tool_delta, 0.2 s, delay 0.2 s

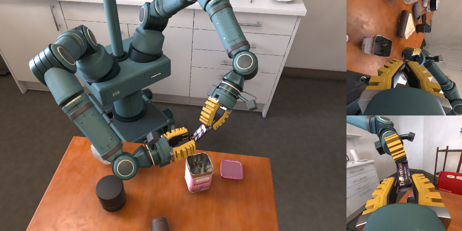R 45 621 489, 91 -9 40, 39 -6 -92, 27. L 104 584 522, -54 60 -59, -61 -76 -22, 0. Camera 831, 0 73 69, 100 0 0

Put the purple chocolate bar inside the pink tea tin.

R500499500500500500540 L500500501
